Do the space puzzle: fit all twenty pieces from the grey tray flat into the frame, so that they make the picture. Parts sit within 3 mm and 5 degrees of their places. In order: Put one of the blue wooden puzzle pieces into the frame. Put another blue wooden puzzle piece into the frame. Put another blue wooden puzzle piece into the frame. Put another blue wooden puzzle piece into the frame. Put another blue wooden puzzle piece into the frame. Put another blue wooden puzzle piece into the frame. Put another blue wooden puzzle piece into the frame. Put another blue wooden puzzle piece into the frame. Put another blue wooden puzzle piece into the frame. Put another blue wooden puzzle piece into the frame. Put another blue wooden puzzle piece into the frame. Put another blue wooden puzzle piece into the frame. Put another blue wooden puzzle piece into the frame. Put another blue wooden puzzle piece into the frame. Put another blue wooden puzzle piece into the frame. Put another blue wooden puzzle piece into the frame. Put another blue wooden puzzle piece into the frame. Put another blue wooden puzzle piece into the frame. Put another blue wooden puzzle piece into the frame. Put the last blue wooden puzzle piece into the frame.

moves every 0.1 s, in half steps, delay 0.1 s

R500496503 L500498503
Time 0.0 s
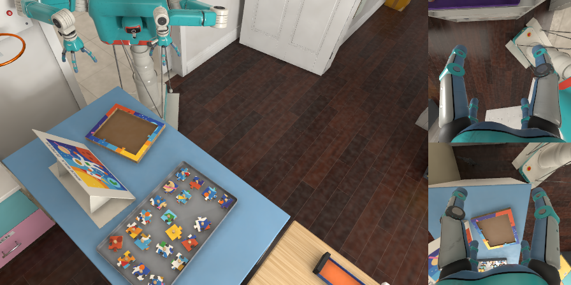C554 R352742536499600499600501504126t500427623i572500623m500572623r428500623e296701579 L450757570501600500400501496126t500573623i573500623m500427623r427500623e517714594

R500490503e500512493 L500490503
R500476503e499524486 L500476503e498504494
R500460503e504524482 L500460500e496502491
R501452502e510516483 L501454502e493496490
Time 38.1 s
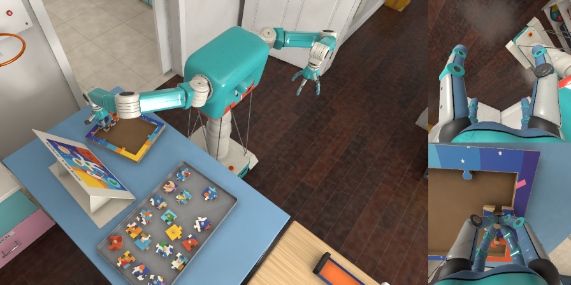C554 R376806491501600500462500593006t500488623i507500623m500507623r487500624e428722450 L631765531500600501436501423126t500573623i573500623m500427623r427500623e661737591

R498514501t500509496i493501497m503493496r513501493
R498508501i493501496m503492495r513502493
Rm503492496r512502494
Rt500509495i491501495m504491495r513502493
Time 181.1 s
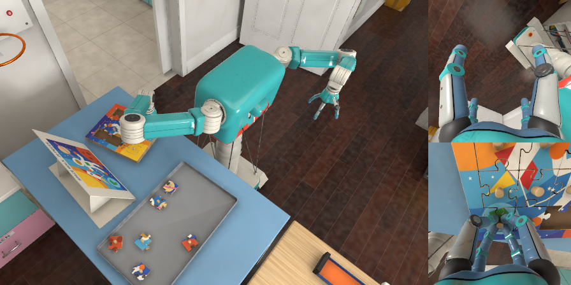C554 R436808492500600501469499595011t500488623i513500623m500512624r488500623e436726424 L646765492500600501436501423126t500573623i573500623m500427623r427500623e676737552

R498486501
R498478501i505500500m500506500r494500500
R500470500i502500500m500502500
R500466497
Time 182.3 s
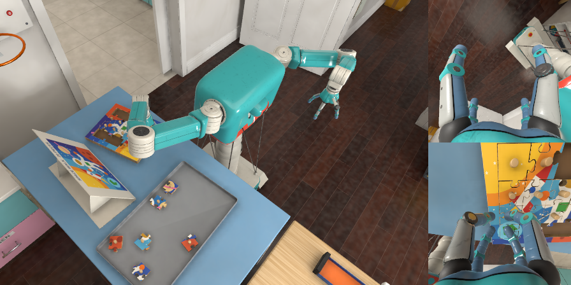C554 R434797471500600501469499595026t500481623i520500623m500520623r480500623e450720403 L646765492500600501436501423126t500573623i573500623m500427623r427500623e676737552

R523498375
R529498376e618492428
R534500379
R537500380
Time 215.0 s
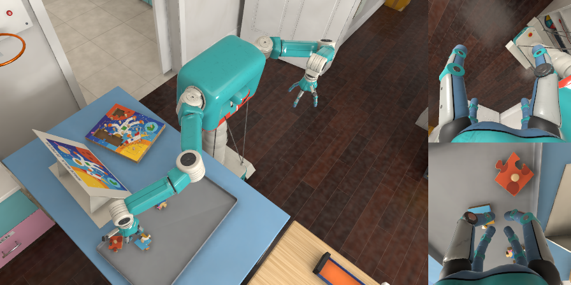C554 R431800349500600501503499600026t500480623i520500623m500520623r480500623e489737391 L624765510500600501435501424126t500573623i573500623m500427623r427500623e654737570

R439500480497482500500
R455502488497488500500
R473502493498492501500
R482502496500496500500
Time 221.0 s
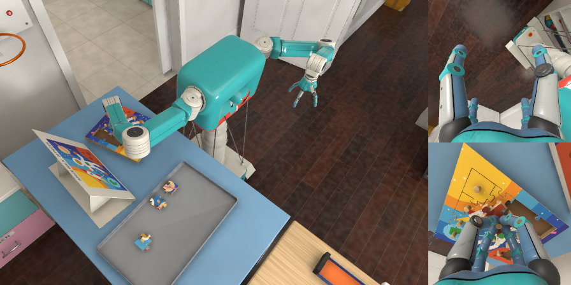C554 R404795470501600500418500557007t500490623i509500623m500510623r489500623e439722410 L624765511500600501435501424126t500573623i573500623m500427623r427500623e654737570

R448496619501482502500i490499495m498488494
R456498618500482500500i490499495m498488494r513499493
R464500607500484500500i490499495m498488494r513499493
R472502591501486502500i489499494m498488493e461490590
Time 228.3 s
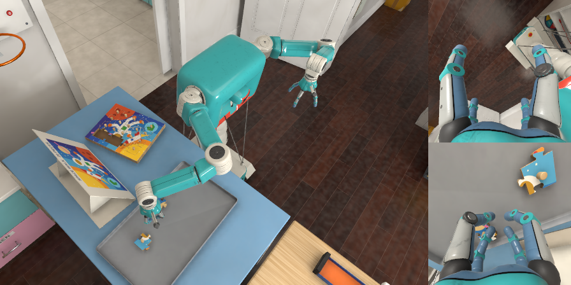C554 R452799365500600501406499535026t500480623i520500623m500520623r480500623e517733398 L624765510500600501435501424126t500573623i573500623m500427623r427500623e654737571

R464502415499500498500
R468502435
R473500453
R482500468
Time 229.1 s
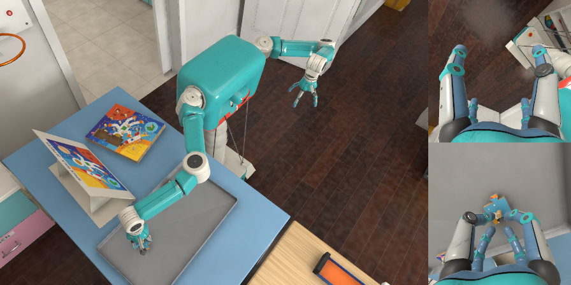C554 R443801345500600501406500535026t500480623i520500623m500520623r480500623e497740392 L624765511500600501435501424126t500573623i573500623m500427623r427500623e654737571

hold
R497510500
R496522498
R496530498
R497528500t500504500i496500500m500496500r504500500
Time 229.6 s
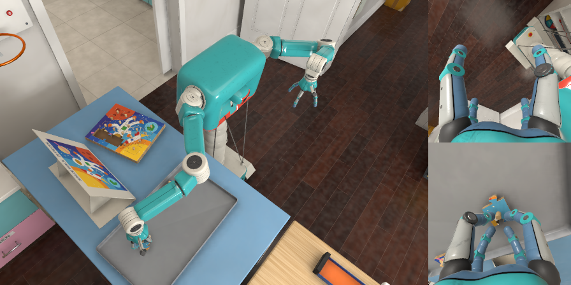C554 R443803344500600501406500535026t500480623i520500623m500520623r480500623e497741392 L624765511500600501435501424126t500573623i573500623m500427623r427500623e654737571

R498522501i495500500m500495500r505500500
R498514501t500505500i495500500m500495500e497500500
Rt500505500i495500500m500494500r505500500e500498500
Rt500505500i495500500m500494500r505500500
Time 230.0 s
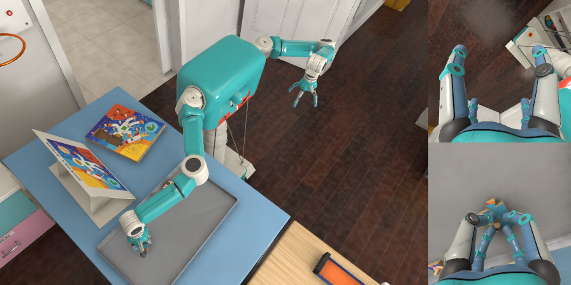C554 R443809344500600501406500535018t500484623i516500623m500516623r484500623e496744392 L624765510500600501435501424126t500573623i573500623m500427623r427500623e654737570

R501498502t500505500i495500500m500494500r505500500
Rt500505500i494500500m500494500r506500500
Rt500501500i494500500m500499499r506500500
Rt500502499i497500499m500496498r503500499
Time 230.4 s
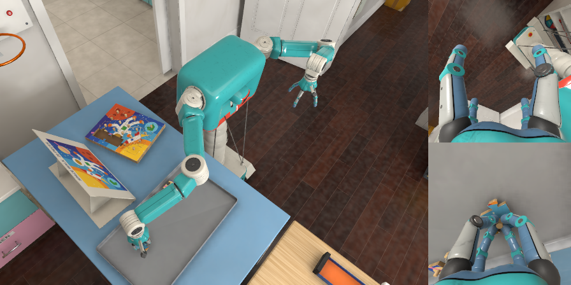C554 R443809344500600501406500535009t500489624i511500624m500512624r488500624e496744392 L624765511500600501435501424126t500573623i573500623m500427623r427500623e654737570

R498498501t500505497i493500495m500491495r508500495
R498490501t500509495i488500492m500486493r512500492
R498478501r513500492
R500462500
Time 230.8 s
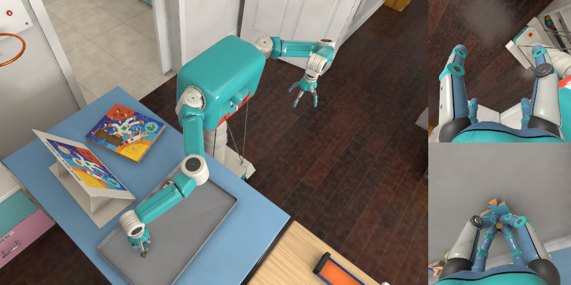C554 R443808344500600501406500535007t500489623i510500623m500510623r489500624e496743392 L624765510500600501435501424126t500573623i573500623m500427623r427500623e654737570

R500452500
R503450510
R508456524
R517468544500498500500e545470512
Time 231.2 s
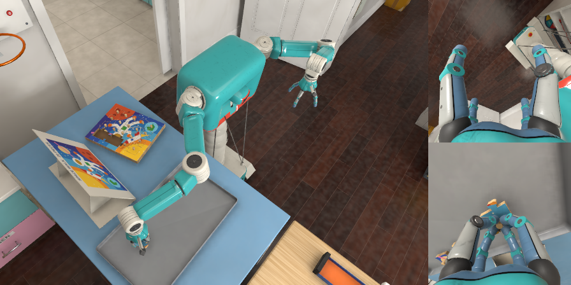C554 R443800345500600501406500535007t500490623i510500623m500510623r489500623e498739392 L624765510500600501435501424126t500573623i573500623m500427623r427500623e654737570

R524480564e558474515
R530490587500496500500e570478521
R532496605500494500500e577478528
R530496617500494500500
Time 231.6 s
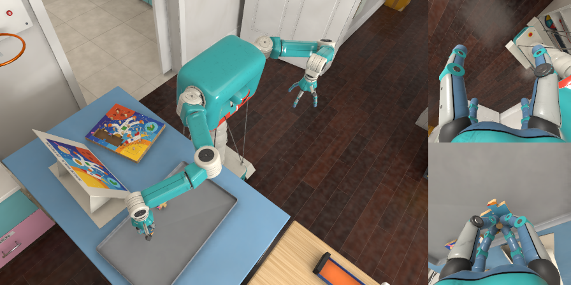C554 R448795358500600500406500534007t500490623i510500623m500510623r489500623e510733395 L624765511500600501435501424126t500573623i573500623m500427623r427500623e654738570

R520496624503496500500
R505496630503496500500
R488496627502494499500
R468496624502494499500
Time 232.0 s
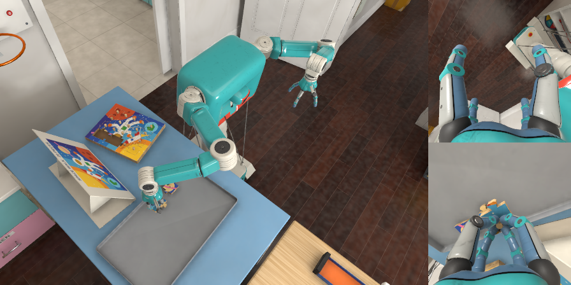C554 R453795384500600500405500530007t500490623i510500623m500510623r489500623e523729401 L624765511500600501435501424126t500573623i573500623m500427623r427500623e654737570

R450496619501496502500
R436496613501496502500
R429498607502494499500
R420498604502494499500
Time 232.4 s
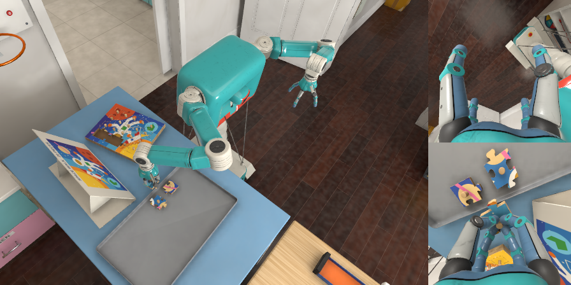C554 R445795410500600500404500527007t500490623i510500623m500510623r489500623e515727398 L624765511500600501435501424126t500573623i573500623m500427623r427500623e654738570

R415496598501494502500
R413496595501494502500
R412496593502494499500
R411496591502494499500
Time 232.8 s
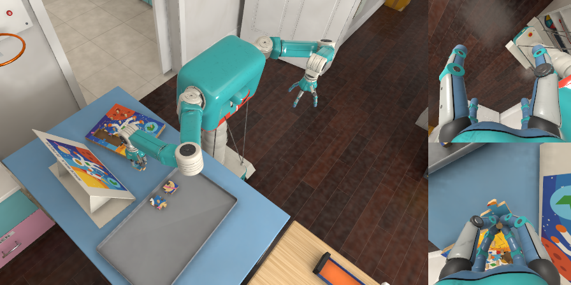C554 R428795431500600500403500523007t500490623i510500623m500510623r489500623e487726393 L624765510500600501435501424126t500573623i573500623m500427623r427500623e654738570

R411496591501494502500
R414498589
R420500584500496500500
R431504575500496500500
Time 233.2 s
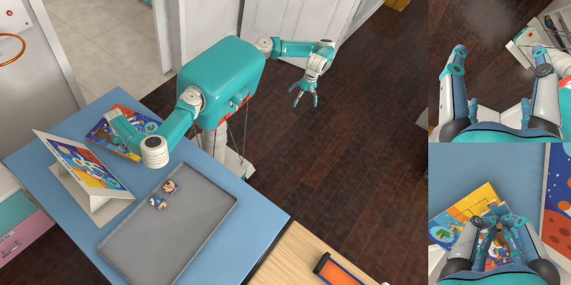C554 R409795451500600501402500519007t500490623i510500623m500510623r489500623e457723399 L624765511500600501435501424126t500573623i573500623m500427623r427500623e654738570

R444504563501496502500
R459506546
R471508535500498500500
R484508522
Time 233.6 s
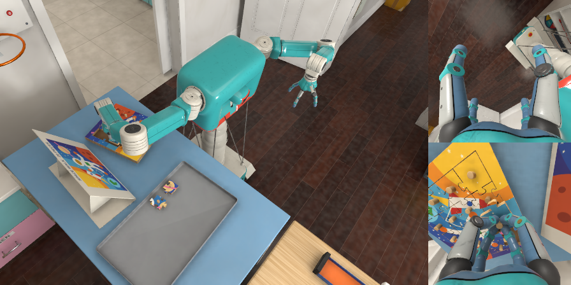C554 R397796465500600501401500516007t500490623i510500623m500510623r489500623e439721410 L624765511500600501435501424126t500573623i573500623m500427623r427500623e654738570

R491506511
R496506505501500502500
R498506501
R500506500
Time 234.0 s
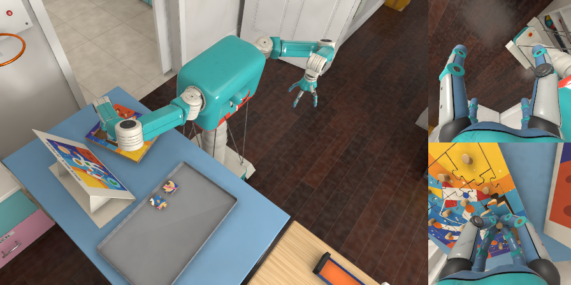C554 R395798468500600501401500515007t500490623i510500623m500510623r489500623e436721413 L624765511500600501435501424126t500573623i573500623m500427623r427500623e654738570

R500506500
R500504500
R500502500
hold
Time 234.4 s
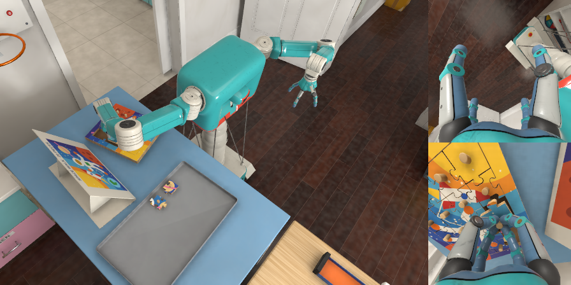C554 R395800468500600501401500516007t500490623i510500623m500510623r489500623e436721413 L624765511500600501435501424126t500573623i573500623m500427623r427500623e654738570

hold
hold
R500506500500506500500
R502514499500512500500
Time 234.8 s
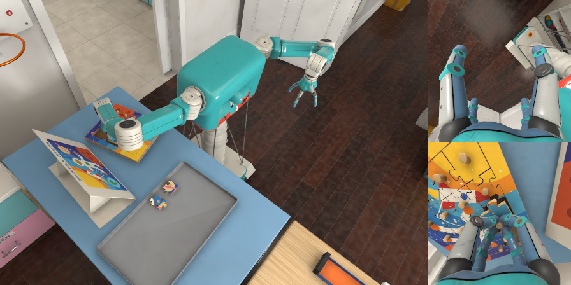C554 R395800468500600501401500516007t500490623i510500623m500510623r489500623e436721413 L624765511500600501435501424126t500573623i573500623m500427623r427500623e654738570

R502516499500510500500
R500516500
R500514500
R500512500
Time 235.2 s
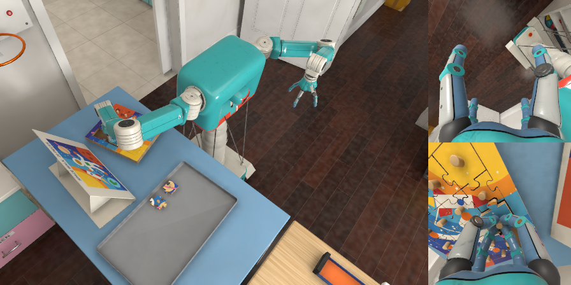C554 R395804468500600501402500522007t500490623i510500623m500510623r489500623e435721414 L624765511500600501435501424126t500573623i573500623m500427623r427500623e654738570

R500512500
R498512501
R498512501
R500510500
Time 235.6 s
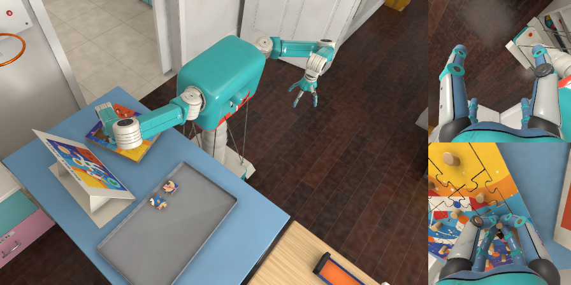C554 R395807468500600501402500521007t500490623i510500623m500510623r489500623e434721415 L624765511500600501435501424126t500573623i573500623m500427623r427500623e654738570

hold
R500502500
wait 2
Rt500504498i494499497m500494497r506499497
R500500500t500499500i499500500m500499500r501500500
Rt500498500i502500500m500502500r499500500
Rt500497500i503500500m500503500r497500500
R500498500t500497500i504500500m500504500r496500500
R500494500t500492500i509500500m500509500r492500500
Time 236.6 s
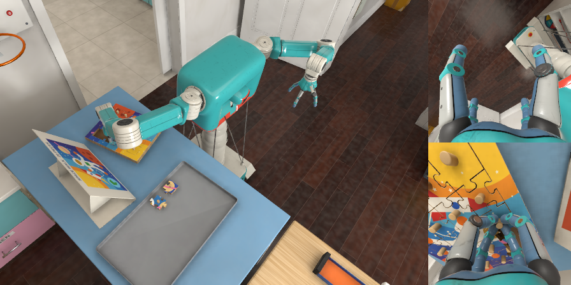C554 R395808468500600501402500521011t500488623i512500623m500512623r488500623e433721415 L624765511500600501435501424126t500573623i573500623m500427623r427500623e654738570

R500486500m500509500r492500500
R501480502t500495500i506500500m500506500r495500500
R498472501
R500466500
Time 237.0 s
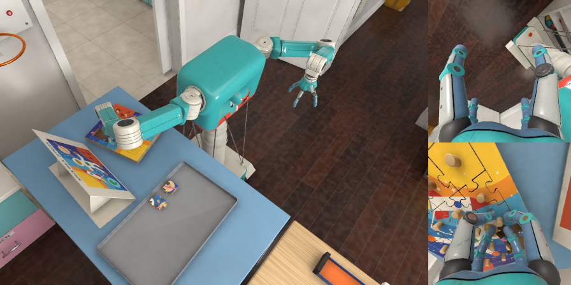C554 R395806468500600501402500521026t500480623i519500623m500520623r481500623e434721415 L624765511500600501435501424126t500573623i573500623m500427623r427500623e654738570

R507466493
R517472486
R531484471499498498500
R546494454499496498500
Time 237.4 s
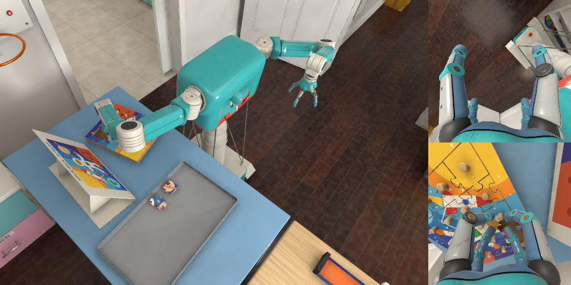C554 R397799466500600501402500521026t500480623i520500623m500520623r480500623e438721411 L624765511500600501435501424126t500573623i573500623m500427623r427500623e654737570

R562500438500496500500
R574500425500496500500e600514443
R580500416500494500500
R580500413500494500500
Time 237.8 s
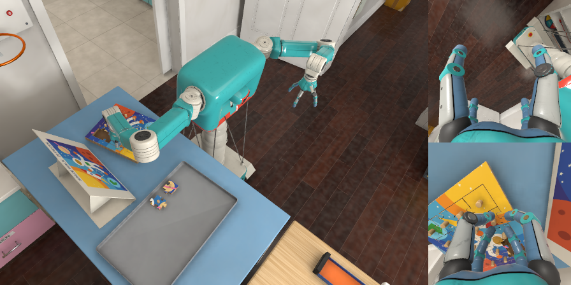C554 R409799453500600501402500519026t500480623i520500623m500520623r480500623e454723401 L624765511500600501435501424126t500573623i573500623m500427623r427500623e654737570

R578500410499494498500
R577498408499494498500
R574498405499494498500
R573500406499494498500
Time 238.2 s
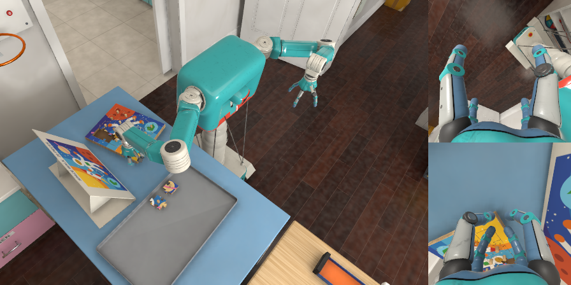C554 R426799433500600501401500514026t500480623i520500623m500520623r480500623e482723393 L624765511500600501435501424126t500573623i573500623m500427623r427500623e654737570

R570500403500494500500e619506518
R568500402500494500500
R564500404499494498500
R559500408499494498500
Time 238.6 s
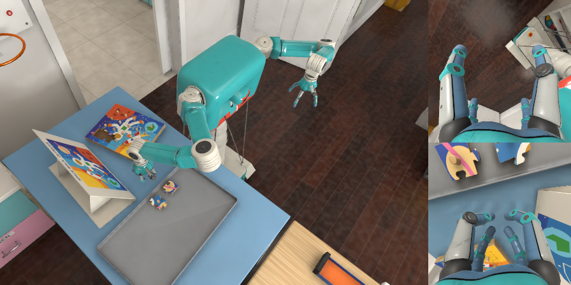C554 R441799412500600501400499509026t500480623i520500623m500520623r480500623e508724396 L624765511500600501435501424126t500573623i573500623m500427623r427500623e654737570

R549502421499494498500
R540504432
R528504450499498498500
R519504464
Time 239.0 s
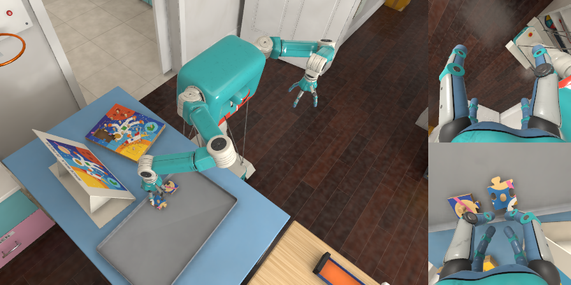C554 R452800394500600501400500506026t500480623i520500623m500520623r480500623e520725401 L624765511500600501435501424126t500573623i573500623m500427623r427500623e654737570

R512504479498498501500
R506502488
R502500496
hold
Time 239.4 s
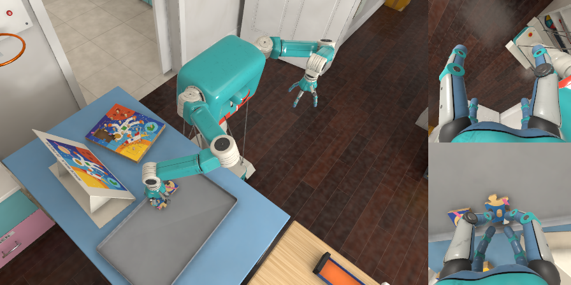C554 R455801389500600501400500504026t500480623i520500623m500520623r480500623e523726402 L624765511500600501435501424126t500573623i573500623m500427623r427500623e654737570

hold
hold
R498510501
R497522500
